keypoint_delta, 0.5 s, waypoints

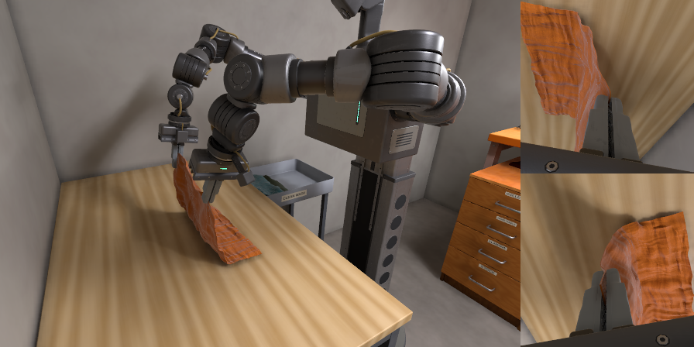R -264 329 854, -15 98 -12, 86 19 48, 2. L -118 307 589, -33 91 25, -86 -19 -47, 2. Base. Camera 1320, 0 39 92, 100 0 0

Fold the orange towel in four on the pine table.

R484539492490495493482496488 L483539490490496495482496490 B500500500
